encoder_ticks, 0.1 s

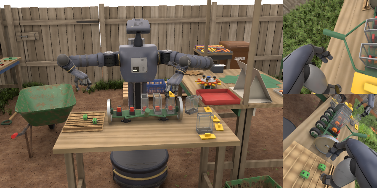R joints 85 82 -70 95 126 -93 -70, 422 -398 225, 0 0 -100, 3 100 0, 42, tips 15 18 124, 24 75 125, 6 75 125, -10 40 66, -21 39 60. L joints 87 50 -76 100 90 -65 1, 564 161 204, -1 0 -100, -65 76 1, 65, tips 15 -7 124, 24 -87 126, 6 -87 125, -10 -40 66, -21 -40 59. Torso joints 650. Base. Camera 2091 -179 750, -94 9 -33, 10 99 -1
3011,2980,1248,3124,3483,990,1252,42,15,18,124,24,75,125,6,75,125,-10,40,66,-21,39,60,3042,2621,1178,3186,3074,1308,2054,65,15,-7,124,24,-87,126,6,-87,125,-10,-40,66,-21,-40,59,650,0,0,2048

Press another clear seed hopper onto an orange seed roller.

3010,2981,1247,3125,3482,993,1250,41,15,18,124,24,75,125,6,75,125,-10,40,66,-21,39,59,3042,2648,1161,3164,3030,1326,2115,65,15,-7,124,24,-87,125,6,-87,125,-10,-40,66,-21,-40,60,652,0,0,2048
